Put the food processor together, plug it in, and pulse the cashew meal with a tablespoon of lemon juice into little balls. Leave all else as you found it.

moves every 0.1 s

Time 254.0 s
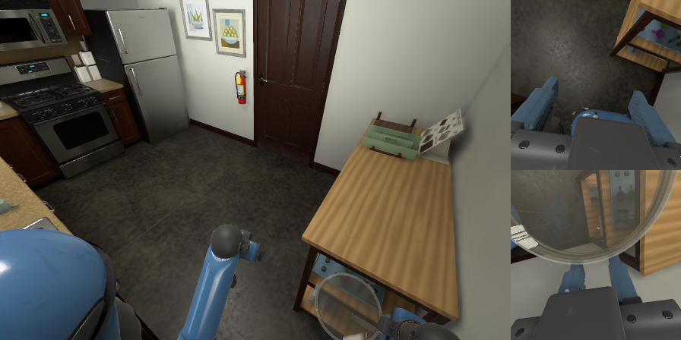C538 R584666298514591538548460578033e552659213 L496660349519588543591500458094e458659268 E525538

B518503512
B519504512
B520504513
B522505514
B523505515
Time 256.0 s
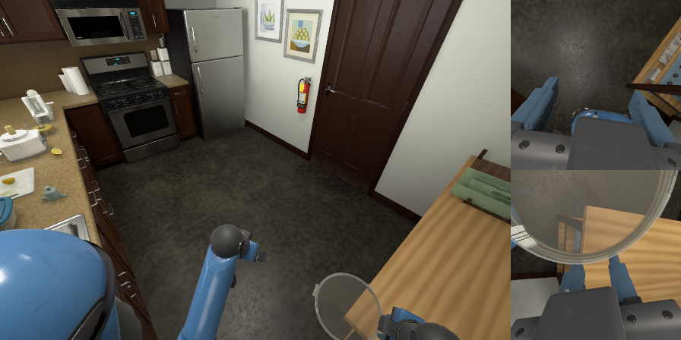C538 R584666297514591538548460578033e551659211 L495660349519588543591500458094e458659266 E525538

B539508525
B540508526
B540508526
B540509526
B541509526
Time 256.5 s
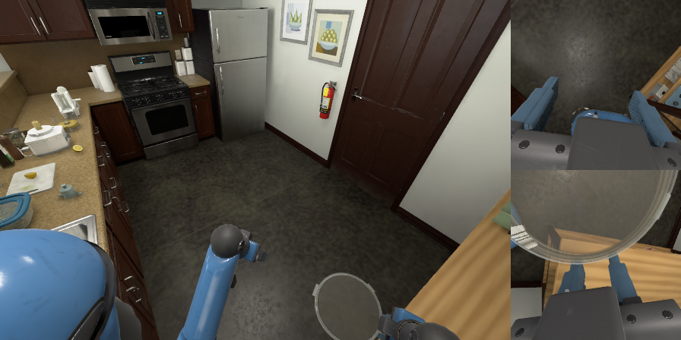C538 R584667297514591538549460578033e551659211 L495660349519588543591500458094e457659266 E525538

B541509527
B541509527
B542509527
B543509528
B543509528
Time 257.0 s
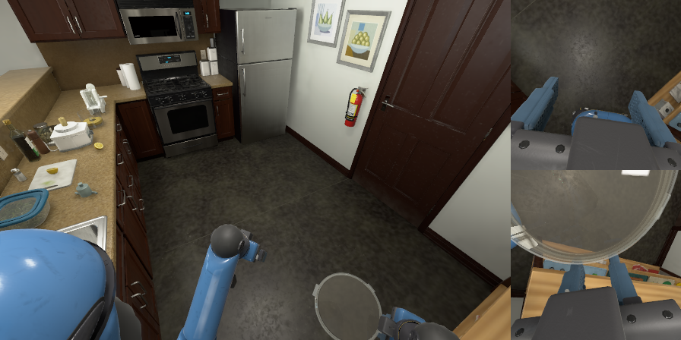C538 R584666297514591538548460578033e551659211 L495660349519588543591500458094e458659266 E525538

B542509527
B542509527
B543509528
B543509528
B543509528
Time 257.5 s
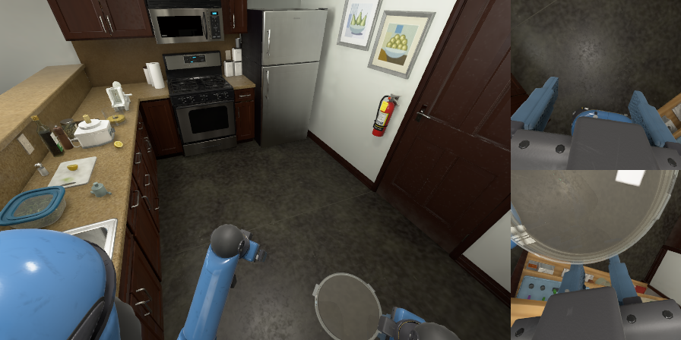C538 R584666297514591538548460578033e551659211 L496660349519588543591500458094e458659266 E525538

B543509528
B542509527
B542509527
B542509527
B541509527
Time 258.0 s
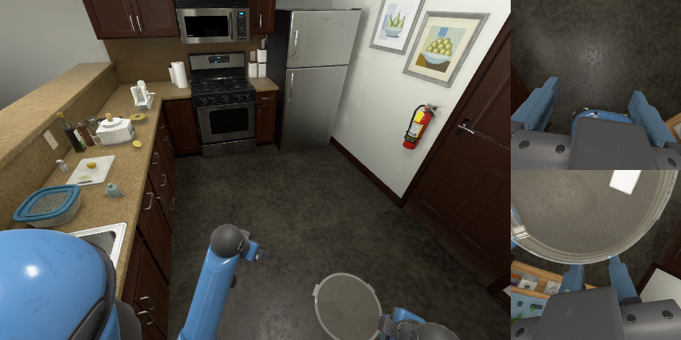C538 R584666297514591538548460578033e551659211 L495660349519588543591500458094e458659266 E525538

B541509527
B541509527
B540508526
B539508525
B539508525
